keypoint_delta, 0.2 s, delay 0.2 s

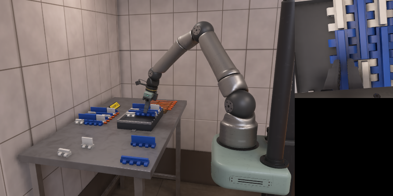R -18 423 1397, -25 97 6, 27 1 96, 11. Base. Camera 507, -1 24 97, 100 2 0

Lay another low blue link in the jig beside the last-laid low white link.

R499513500503499512497499490 B500500500
